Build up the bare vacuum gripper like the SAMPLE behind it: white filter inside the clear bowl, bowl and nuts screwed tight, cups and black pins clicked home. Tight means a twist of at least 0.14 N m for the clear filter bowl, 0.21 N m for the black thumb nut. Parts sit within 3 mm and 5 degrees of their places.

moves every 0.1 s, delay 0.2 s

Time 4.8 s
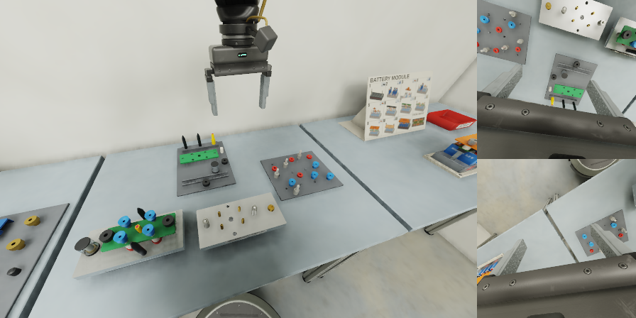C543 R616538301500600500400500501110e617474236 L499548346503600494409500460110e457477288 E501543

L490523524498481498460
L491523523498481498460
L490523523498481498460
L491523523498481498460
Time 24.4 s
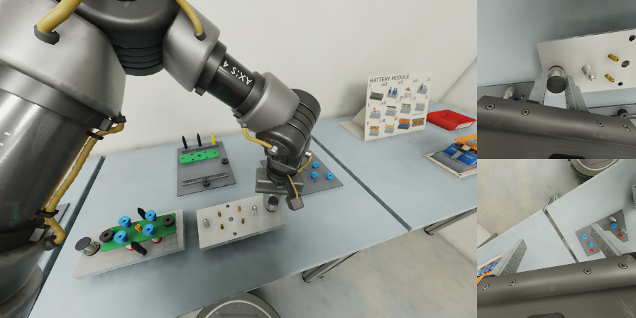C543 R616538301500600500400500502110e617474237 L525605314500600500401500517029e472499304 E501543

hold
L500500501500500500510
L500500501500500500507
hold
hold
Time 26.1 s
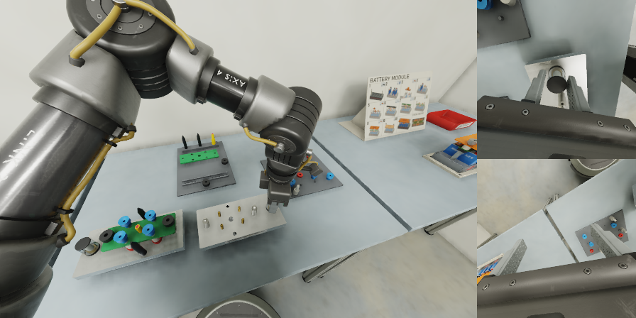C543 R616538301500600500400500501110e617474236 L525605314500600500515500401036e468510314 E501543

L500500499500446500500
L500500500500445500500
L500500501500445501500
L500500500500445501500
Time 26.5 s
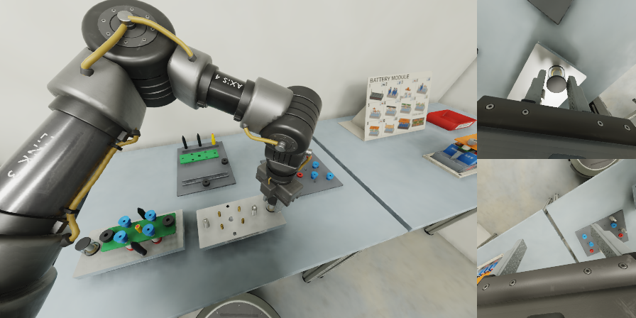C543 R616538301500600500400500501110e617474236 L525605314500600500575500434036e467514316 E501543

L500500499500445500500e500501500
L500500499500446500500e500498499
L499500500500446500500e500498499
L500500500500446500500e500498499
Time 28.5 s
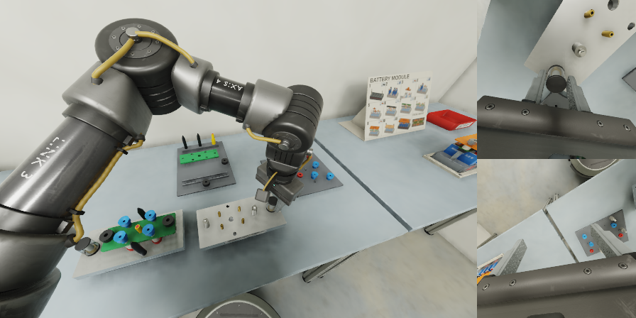C543 R616538301500600500400500501110e617474236 L525605314500600500436500577029e467517318 E501543

L499499500500512500500
L499500500500534500500
L499500500500550500500e501488494
L499500500500557500500
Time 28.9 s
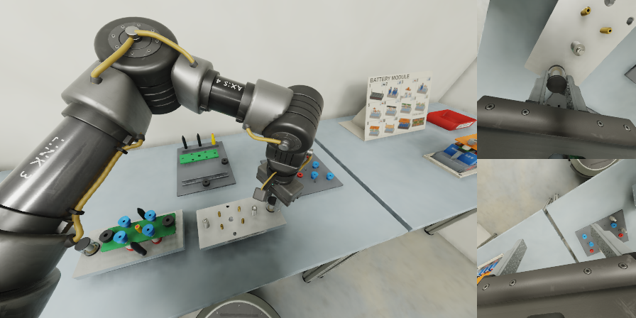C543 R616538301500600500400500501110e617474236 L525605314500600500453500588028e467516317 E501543

L499500500500557500500
L499500500500556500500e502487492
L499500500500556500500
L499500500500556500500
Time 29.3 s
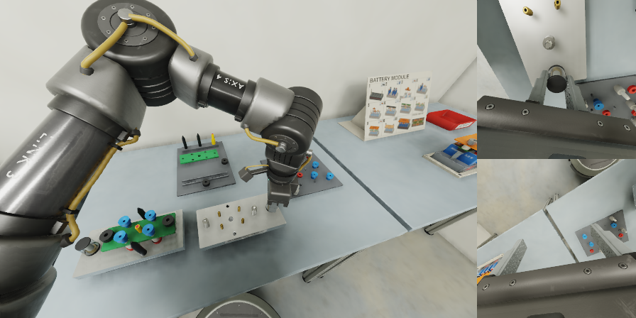C543 R616538301500600500400500501110e617474236 L525605314500600500533500594028e468511314 E501543

L499500501500556500500
L499500501500556500500e505487490
L499500501500557500500
L499500501500556500500
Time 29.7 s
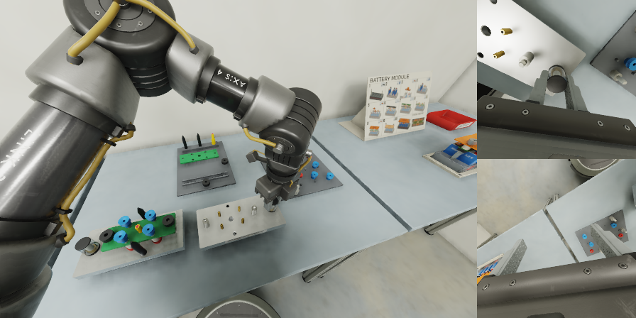C543 R616538301500600500400500502110e617474237 L525605314500600500592500540028e469506311 E501543

L500500501500556500500
L500500501500556500500e506488488
L500500501500556500500
L500500501500556500500
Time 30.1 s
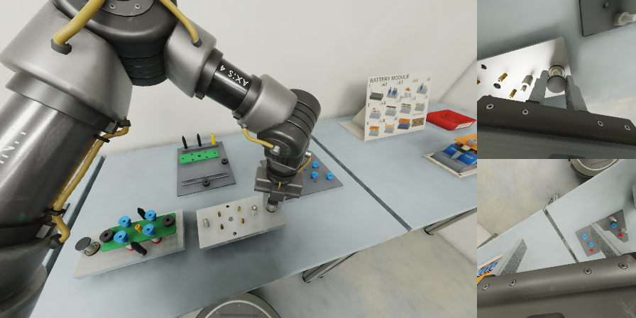C543 R616538301500600500400500501110e617474237 L525605314500600500587500450028e471501307 E501543

L500500501500556500500e502497496
L500500501500557500500e500500500
L501500501500556500500e500500501
L501500501500556500500e499502502
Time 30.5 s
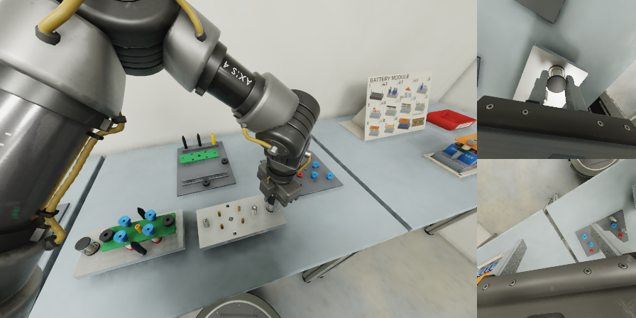C543 R616538301500600500400500502110e617474236 L525605314500600500523500403028e472499305 E501543

L501500500500556499500
L501500500500555499500e499500501
L501500500500556500500
L501500500500557500500e499501502
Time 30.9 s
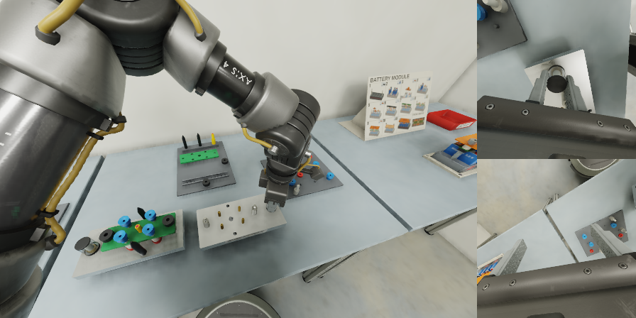C543 R616538301500600500400500502110e617474236 L525605314500600500454500411028e472499304 E501543

L501500500500557500500
L500500500500556500500e498502502
L500500499500556500500
L500500499499556500500e499501501
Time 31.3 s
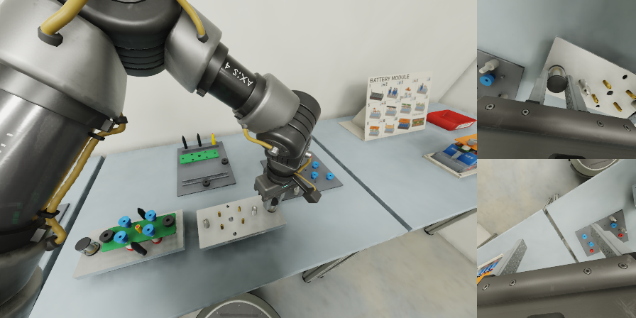C543 R616538301500600500400500501110e617474236 L525605314500600500403500474028e472499305 E501543

L500500499500544500500e498501502
L500500499500523500500
hold
hold
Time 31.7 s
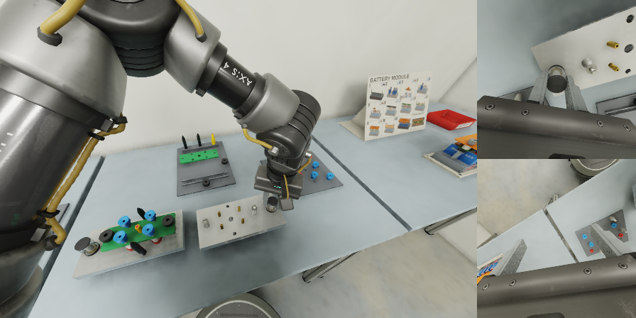C543 R616538301500600500400500501110e617474236 L525605314500600500406500534028e472499304 E501543

L500499499499500500510
L500499499499500500507
hold
hold
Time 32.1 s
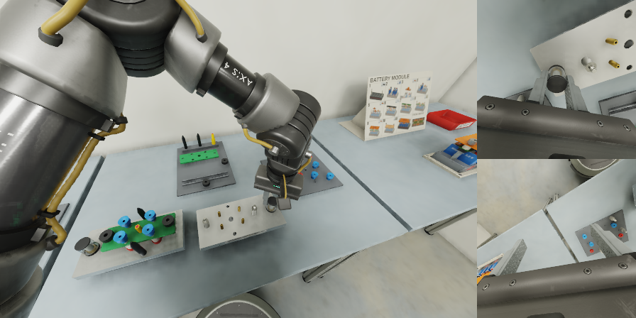C543 R616538301500600500400500501110e617474236 L525605314500600500406500534028e472499304 E501543

L499500500500496500500
L499500501500477500500
L500500501500456500500
L500500500500446500500
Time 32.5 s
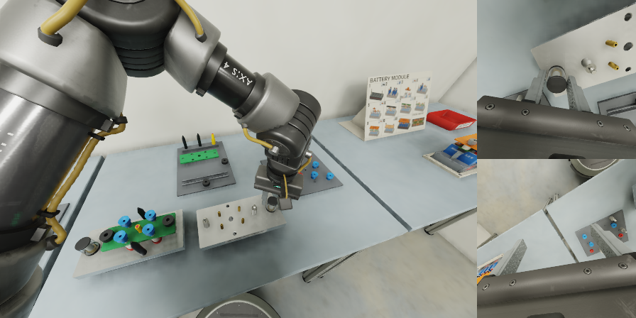C543 R616538301500600500400500502110e617474237 L525605314500600500402500521035e472500305 E501543

L500500500500444500500
L500500500500443500500
L500500500500443500500
L499500500500444500500
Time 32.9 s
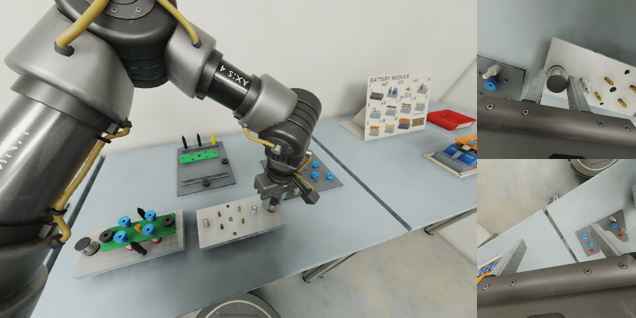C543 R616538301500600500400500501110e617474236 L525605314500600500423500436035e469505310 E501543

L499500500500444500500
L500500500500444500500
L500500499500444500500e499509505
L500500499500444501500
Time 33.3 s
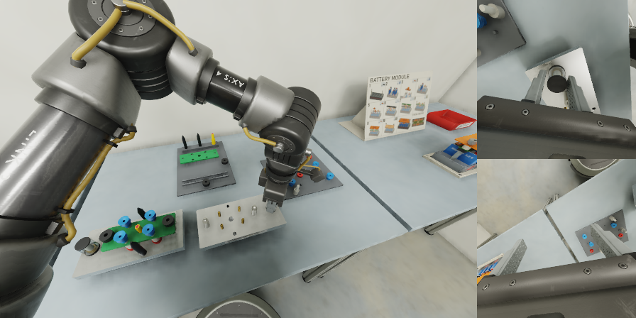C543 R616538301500600500400500501110e617474236 L525605314500600500485500401035e467510314 E501543

L500500500500443501500
L500500500500444500500
L499500500501444500500
L499500500500444500500e500504502
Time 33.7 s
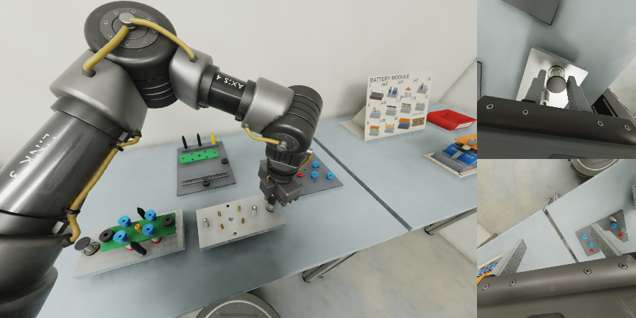C543 R616538301500600500400500502110e616473236 L525605314500600500562500422035e467515317 E501543

L500500500500444500500e501498499
L500500500500444500500
L500500499500444501500e501500500
L500500500500444500500
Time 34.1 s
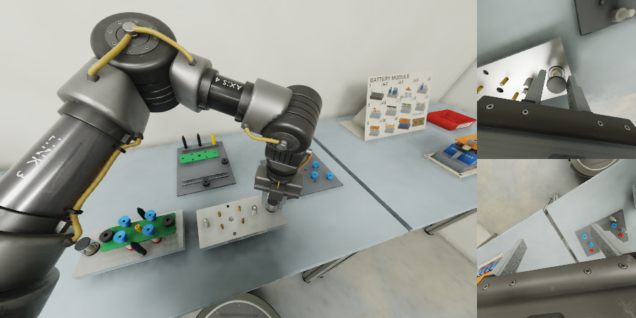C543 R616538301500600500400500502110e617474237 L525605314500600500600500503035e466516318 E501543

L500500500500444500500e501498499
L500500500500444500500e500498499
L500499500500443500500e500499499
L500500499500444500500e500499499
